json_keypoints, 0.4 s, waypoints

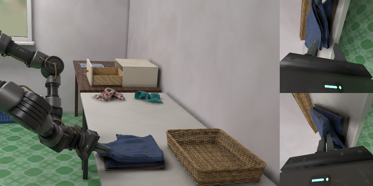R 660 -88 82, 86 28 -42, -44 0 -90, 5. L 604 35 41, 86 -28 -43, -45 0 -89, 49. Base. Camera 508 -1363 666, 21 95 -24, 98 -20 6
{"right": {"points": [556.5, -121.1, 132.8, 665.7, -87.7, 93.6, 654.8, -87.7, 71.3]}, "left": {"points": [500.7, 68.4, 92.5, 588.5, 35.2, 10.2, 619.4, 35.4, 72.1]}, "base": [0.0, 0.0, 0.000]}

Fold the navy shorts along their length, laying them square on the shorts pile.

{"right": {"points": [557.3, -121.0, 138.6, 666.4, -87.7, 99.3, 655.7, -87.6, 77.3]}, "left": {"points": [500.6, 68.4, 92.6, 588.5, 35.1, 10.2, 619.3, 35.4, 72.1]}, "base": [0.1, 0.0, 0.000]}
